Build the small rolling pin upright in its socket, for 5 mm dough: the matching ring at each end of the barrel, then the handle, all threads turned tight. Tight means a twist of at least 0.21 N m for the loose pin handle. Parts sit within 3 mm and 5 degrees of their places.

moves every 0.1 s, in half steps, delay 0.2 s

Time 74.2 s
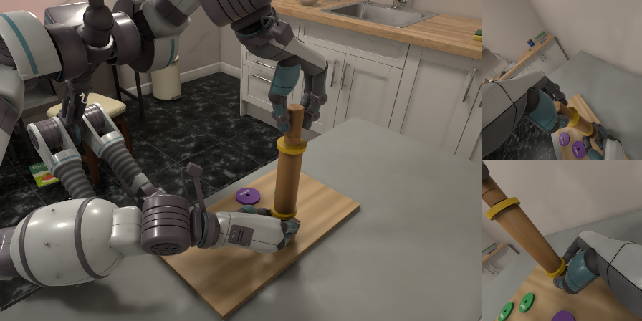C533 R522633403548547574584500445011t524536653i525579655m509556579e362632383 L523574404500600501410500457019t521462653i534422655m509423653e505513506

L498506500498612502500e612578595
L498506502498610502500e612608585
L502506504498606504500e595608580
L504506502500606504500
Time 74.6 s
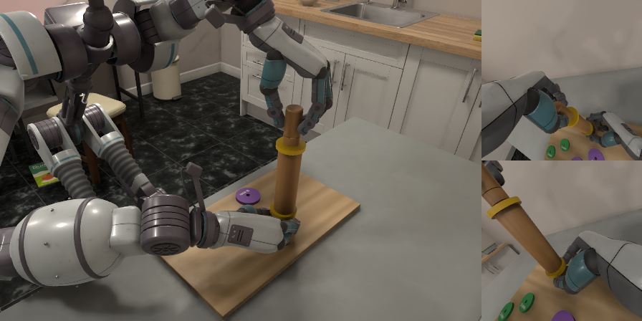C533 R522633402548547574584500445011t524536653i525579655m509556579e361632383 L523574404501600501407501537019t521462653i534422655m509423654e527528525

L502506502500602504500
L500506502498596504500e540566546
L500506500498592504500
L500504500500590504500e520556511
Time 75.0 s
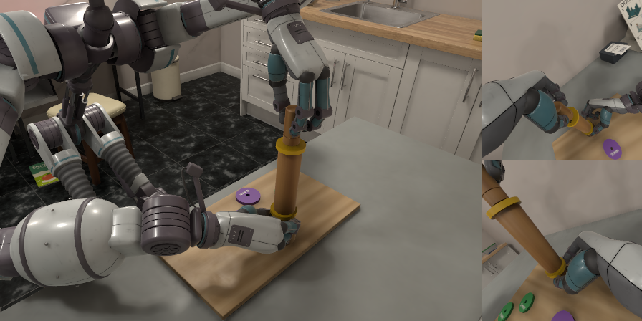C533 R522633402548547574584500445011t523536653i525579655m509556579e361632383 L523574404501600500464500593019t521462653i534422655m509423654e539543538

L500504500500588504500
Re500500500 L500504498500588504500e510588458
L500504498500590502500e501616426
Re500496498 L500506500502588502500e484610407
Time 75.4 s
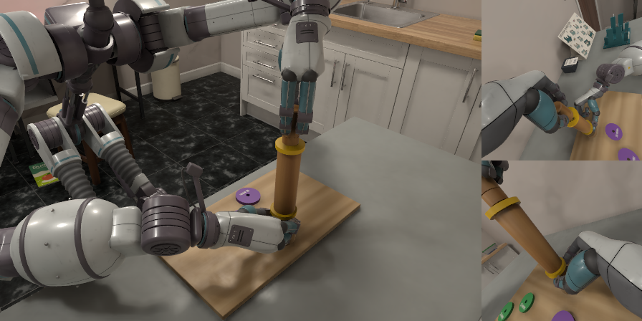C533 R522632402548547574584500445011t523536653i525579655m509556579e362632383 L523573404501600499527500596019t521462653i534422655m509423654e542557535

L500506502502570504500
L500504506502548502500
Rt508531489i503471489 L500504508502524500500
hold
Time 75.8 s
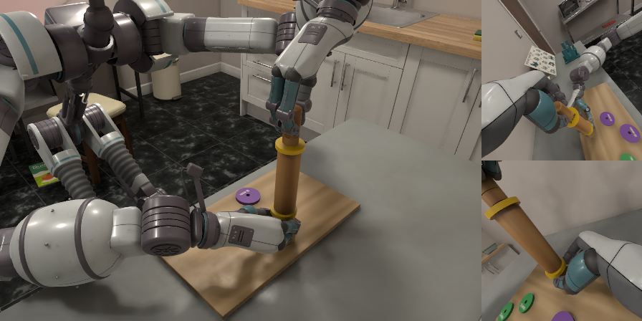C533 R522633402548547574584500445011t524536653i525579655m509556579e361632383 L524574405500600499565501576019t521462653i534422655m509423654e540572522

hold
Lt505470489i497518494
Lt503479493i498512496m500509496
L500502500502498500500t501494498i499504499m500503499
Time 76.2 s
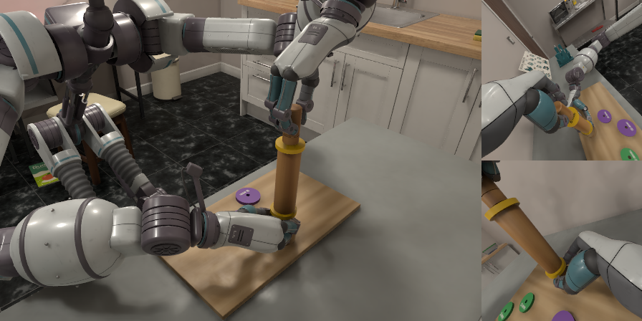C533 R522633403548547574584499445011t523536653i524579655m509556579e361632383 L524574405500600499567501574019t521462653i535422655m509423654e539572521

L500502500502494500500t500501500i500499500m500499500
L496502496502480500500
L496502494500462500500i500499500m500499500
L496500496500438500500t501500500i500499500m500499500
